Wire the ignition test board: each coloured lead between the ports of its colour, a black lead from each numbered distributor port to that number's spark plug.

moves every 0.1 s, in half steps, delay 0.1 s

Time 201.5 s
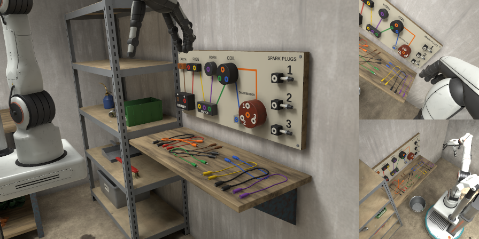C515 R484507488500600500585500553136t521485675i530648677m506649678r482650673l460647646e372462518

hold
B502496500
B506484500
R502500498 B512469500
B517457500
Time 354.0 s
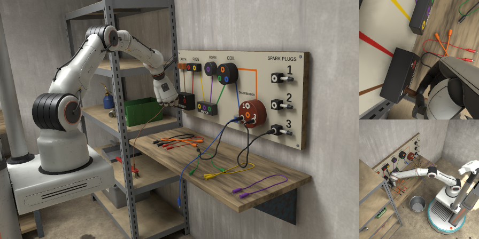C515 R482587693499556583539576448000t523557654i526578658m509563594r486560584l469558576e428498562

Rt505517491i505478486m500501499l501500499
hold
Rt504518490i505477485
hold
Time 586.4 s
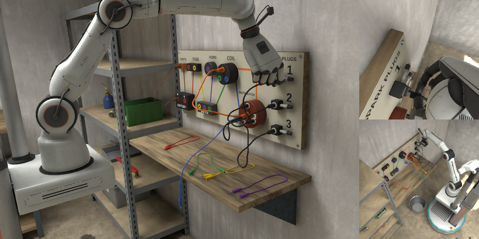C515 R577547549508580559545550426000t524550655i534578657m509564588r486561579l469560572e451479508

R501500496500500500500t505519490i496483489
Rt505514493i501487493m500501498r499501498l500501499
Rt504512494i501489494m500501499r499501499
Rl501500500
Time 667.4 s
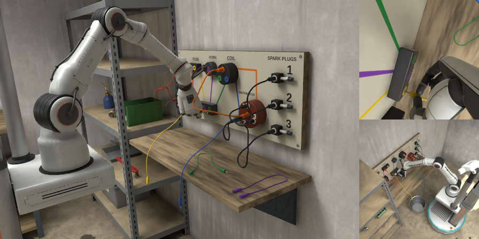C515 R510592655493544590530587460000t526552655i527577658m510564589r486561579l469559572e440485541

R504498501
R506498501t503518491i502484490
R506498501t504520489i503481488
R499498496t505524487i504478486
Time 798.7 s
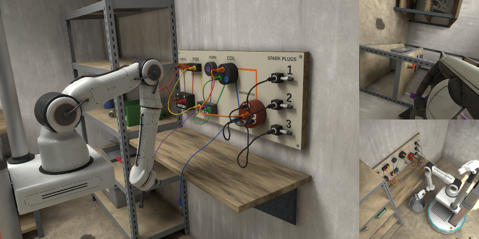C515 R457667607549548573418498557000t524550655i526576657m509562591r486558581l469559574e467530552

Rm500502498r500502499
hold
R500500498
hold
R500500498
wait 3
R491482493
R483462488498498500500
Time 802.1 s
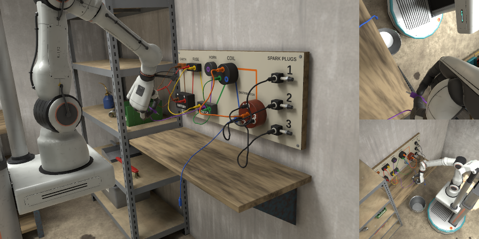C515 R464578605513560579443570457000t525551655i526576657m509564588r485561579l469559572e408463504

R536424517487474476500
R538426519487474476500
R540426519487474476500
R542426520489474476500
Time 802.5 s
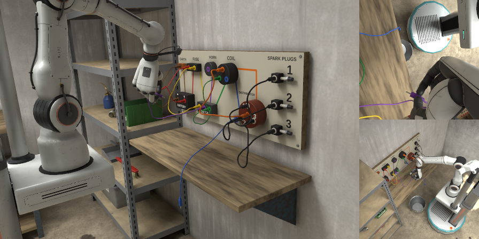C515 R472560609507566575468572439000t525551655i526576657m509564588r485561579l469559572e409463506

R540426519489474476500
R540434519487474478500
R545446522487474478500
R551458527489474476500
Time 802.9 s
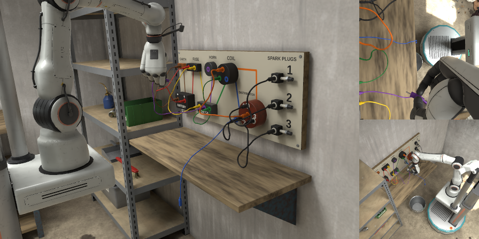C515 R480547613505571570491570429000t525551655i526576657m509564588r485561579l469559572e411464510

R559474530489472476500
R564490533487474476500
R568502535489474476500
R570506538489474476500
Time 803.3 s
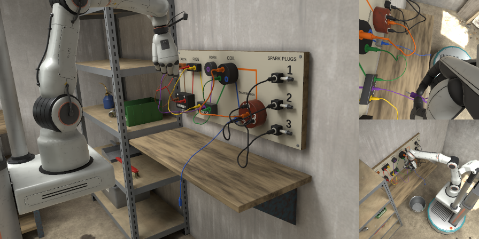C515 R492541619503577563517562424000t525551655i526576657m509564588r485561579l469559572e417466518

R566508535491478477500
R560508534493480479500
R553506529496486485500
R541504522
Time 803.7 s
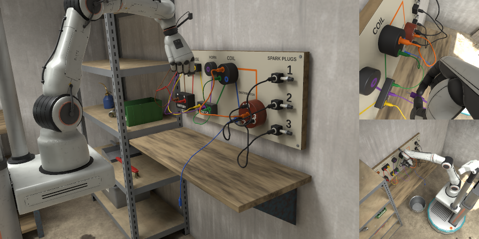C515 R506543627504582558540552424000t525551655i526576657m509564588r485561579l469559572e424471528

R525502511501500496500
hold
Rt503525486i505477484
Rt502521489i504480487m500501499r500501498l500501499
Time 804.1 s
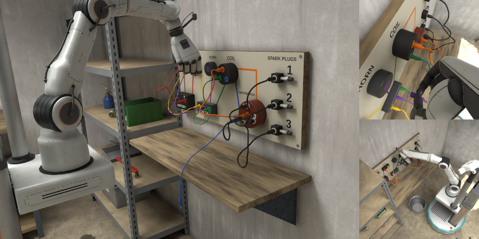C515 R512544631505582557543549425000t525551655i526576657m509564588r485561579l469559572e428474533

R501500496t501516491i503484490m500501497r500502497l500501498
Rt501512494i502488493m500501498r500502498l500501499
Rm500499500r500501500
Rm500499502r500500501l501499501
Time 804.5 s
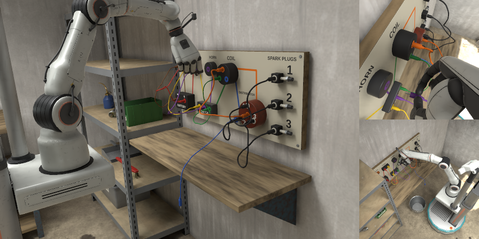C515 R512544631506582557543550425000t524551655i529576658m509565586r485562577l468560570e428474532

hold
hold
hold
hold
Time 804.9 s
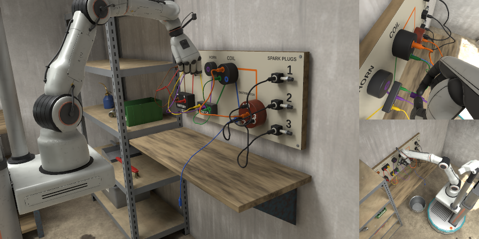C515 R512544631506582557543550425000t524551655i526576658m509564588r486562578l468559571e428474532

hold
hold
hold
hold
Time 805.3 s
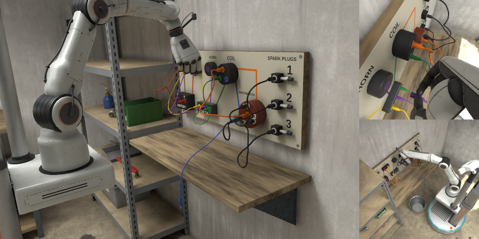C515 R512544631506582557543550425000t524551655i526576658m509564588r486562579l468559571e428474532

hold
hold
hold
hold
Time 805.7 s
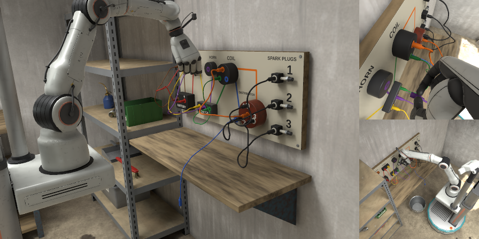C515 R512544631506582557543550425000t524551655i526576658m509564588r486562579l468559571e428474532

hold
hold
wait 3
R502500498
R523498511499498504500
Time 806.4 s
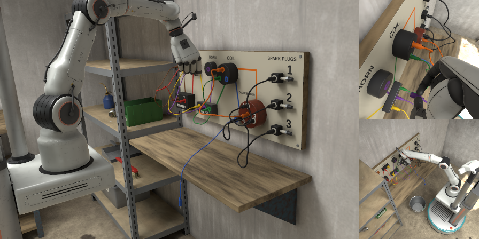C515 R512544631506582557543550425000t524551655i526576658m509564588r486562579l468559571e428474532

R545498524499494506500
R547500524499494506500t502514493i503486492m500500501r500499501l501500501
R534500515499496504500t502517492i503484490
R517498506t503519490i504482488
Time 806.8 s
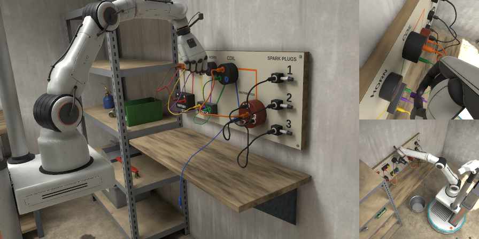C515 R519544635501583556544550425000t524551655i526576658m509564588r486562579l469559571e435481539

Rt503522488i503479486
Rt503524486i502477484
Rt504526484i505475482
Rt504526485
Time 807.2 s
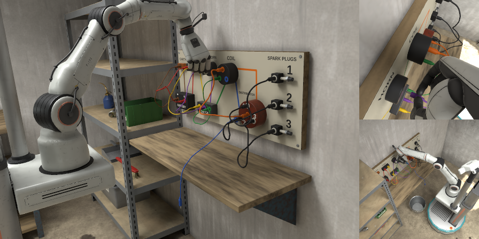C515 R521544636500583556544550426000t524551655i526576658m509564589r486561580l469559572e437483541

hold
R499498494
hold
hold
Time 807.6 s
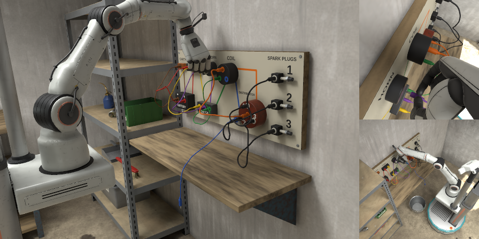C515 R522543636500583556544550426000t524551655i526576657m509564589r486561580l469559572e437483541

hold
hold
hold
hold
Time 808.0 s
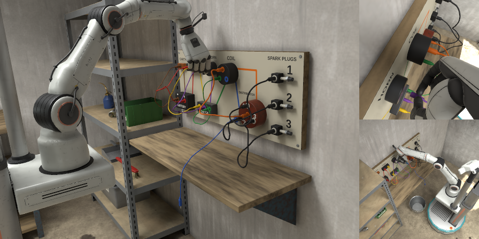C515 R522543636500583556544550426000t525551655i526576657m509564589r486561580l469559572e437483541

hold
hold
hold
R500498498
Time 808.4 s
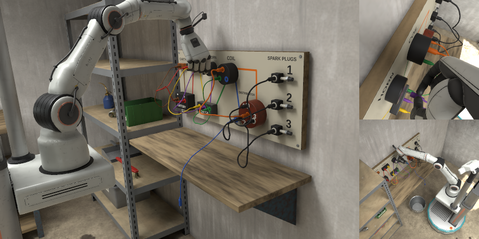C515 R522543636500583556544550426000t524551655i526576657m509564589r486561580l469559572e437483541

R502498502
R504500503
R504500501
R504500499
